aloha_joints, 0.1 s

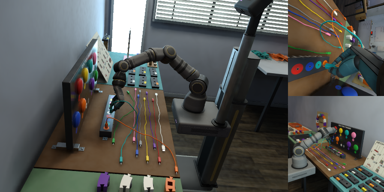R joints 22 53 65 76 -13 54 -114, 547 244 121, 51 20 -84, -60 79 -17, 2, tips 14 29 104, 14 48 105, 5 38 53. Torso joints 450. Base. Camera 473 1201 734, -7 -88 -48, -99 2 12
[0.388, 0.926, 1.129, 1.321, -0.235, 0.949, -1.982, 0.02, 0.014, 0.029, 0.104, 0.014, 0.048, 0.105, 0.005, 0.038, 0.053, 0.450, 0.000, 0.000, 0.000]

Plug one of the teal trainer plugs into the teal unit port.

[0.459, 1.002, 1.158, 1.448, -0.207, 0.678, -2.018, 0.00, 0.015, 0.039, 0.100, 0.015, 0.038, 0.101, 0.005, 0.038, 0.053, 0.450, 0.000, 0.000, 0.000]
